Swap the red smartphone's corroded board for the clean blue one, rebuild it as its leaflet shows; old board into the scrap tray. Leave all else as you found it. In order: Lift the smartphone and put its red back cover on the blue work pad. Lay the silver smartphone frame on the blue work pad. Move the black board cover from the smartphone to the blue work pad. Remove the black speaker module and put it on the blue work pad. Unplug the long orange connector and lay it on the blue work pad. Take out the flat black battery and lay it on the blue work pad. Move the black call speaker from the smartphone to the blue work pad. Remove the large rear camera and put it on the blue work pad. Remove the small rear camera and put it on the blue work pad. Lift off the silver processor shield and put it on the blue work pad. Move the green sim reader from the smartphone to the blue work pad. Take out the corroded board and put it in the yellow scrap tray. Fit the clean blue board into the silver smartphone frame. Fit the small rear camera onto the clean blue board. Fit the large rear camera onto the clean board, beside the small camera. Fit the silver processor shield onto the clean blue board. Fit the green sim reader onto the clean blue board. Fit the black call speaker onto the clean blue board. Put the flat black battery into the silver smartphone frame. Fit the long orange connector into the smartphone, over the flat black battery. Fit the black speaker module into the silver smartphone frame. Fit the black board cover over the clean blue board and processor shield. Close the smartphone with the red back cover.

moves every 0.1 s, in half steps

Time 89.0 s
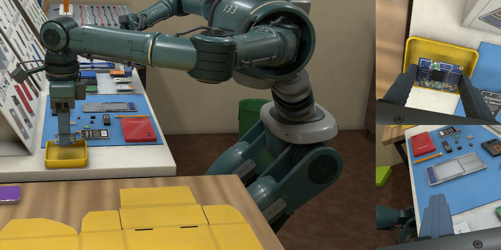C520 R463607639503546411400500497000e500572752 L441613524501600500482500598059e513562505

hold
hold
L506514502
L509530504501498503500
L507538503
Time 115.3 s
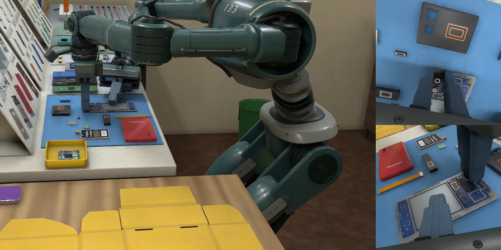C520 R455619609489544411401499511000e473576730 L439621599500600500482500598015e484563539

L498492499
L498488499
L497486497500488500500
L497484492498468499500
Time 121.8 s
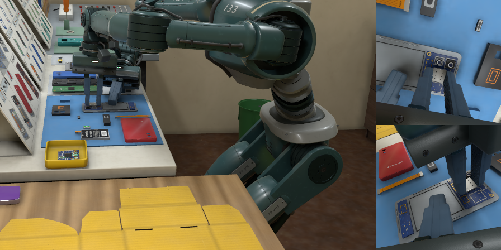C520 R455619609489544411401499511000e473576730 L443620605496600491402494482017e482559545

L494506493509500495500
L495506496517500492500
L497506497514500493500
L498506499
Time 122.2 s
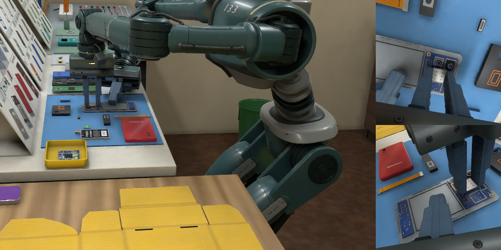C520 R455619609489544411401499511000e473576730 L443621605500600501402500482017e483561542

hold
hold
L498504499500500500510
L498504499500500500505
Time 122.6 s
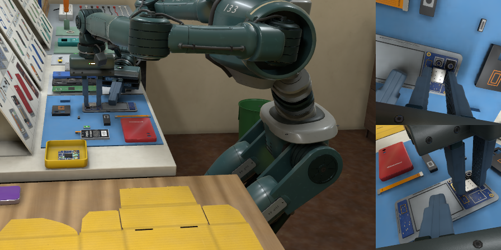C520 R455619609489544411401499511000e473576730 L443621605500600500402500482025e483561542

hold
hold
L498500499
L498496499
L498490499
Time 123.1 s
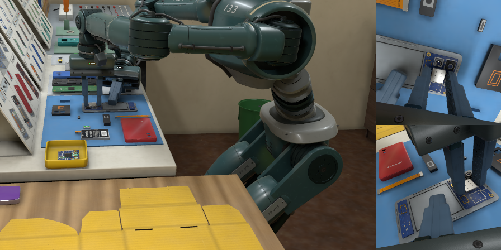C520 R455619609489544411401499511000e473576730 L443620605500600500402500482022e483561542

L498488499
L498492499500500500485
hold
hold
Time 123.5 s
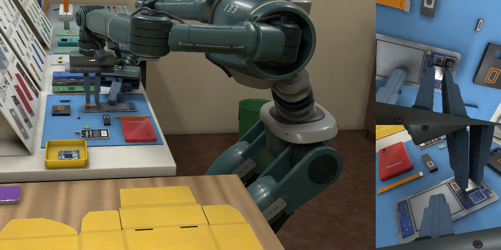C520 R455619609489544411401499511000e473576730 L443619605500600500402500482007e483560542

L498502499
L498504499
L498508499
L498510499
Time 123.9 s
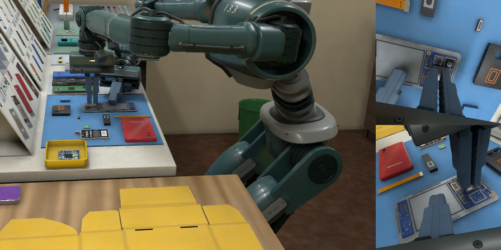C520 R455619609489544411401499511000e473576730 L443619605500600500402500482005e483561542

L498510499
L498508499
L498508499
hold
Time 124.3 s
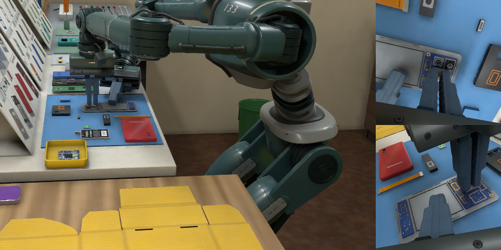C520 R455619609489544411401499511000e473576730 L443620605499600500402500482005e483561542

hold
L498510499
L498514499
L498520499e498500504
L498524499499498497500
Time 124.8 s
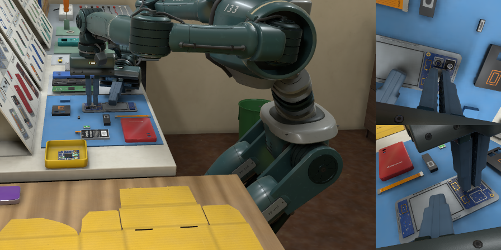C520 R455619609489544411401498511000e473576730 L443620605499600501402499482005e483561542

hold
hold
L498516499
L498508499
L498506499
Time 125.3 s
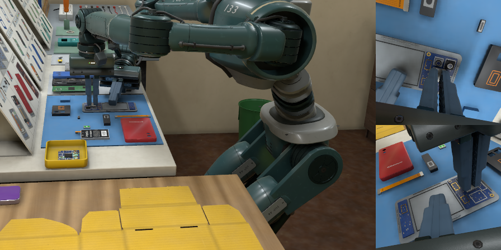C520 R455619609489544411401499511000e473576730 L443620605500600501402500481005e483560542

hold
hold
L498512499
L498518499
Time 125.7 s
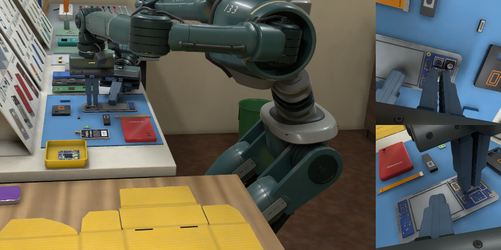C520 R455619609489544411401499511000e473576730 L443620605500600500402500481005e483560542

L498526499
L498530499
L498532499
L498530499
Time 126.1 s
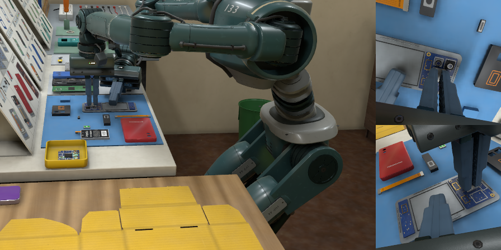C520 R455619609489544411401498511000e473576730 L443620605499600501402499481005e483560542

L498520499
L498508499
L498506499
hold
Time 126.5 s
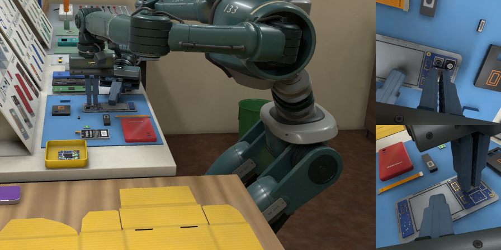C520 R455619609489544411401499511000e473576730 L443620605500600501402500481005e483560542

hold
L497506501500504500500
hold
L497506503500504500500
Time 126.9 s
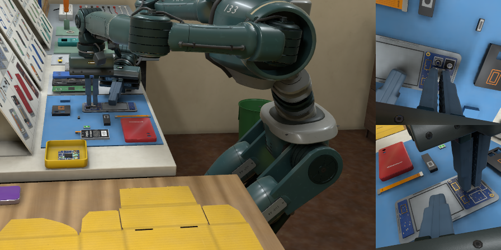C520 R455619609489544411401499511000e473576730 L443620605500600501401500483005e483560542

hold
hold
L499506502
L500506500
hold
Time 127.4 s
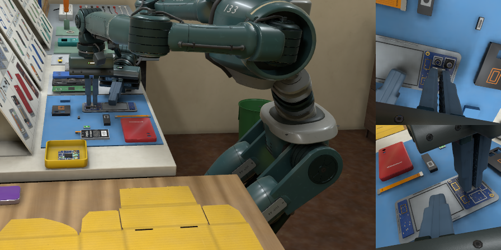C520 R455619609489544411401499511000e473576730 L442620605500600500401500484005e483560542

hold
L500510500
L500514500
L500518500
L501522498
hold
L500520500499500497500
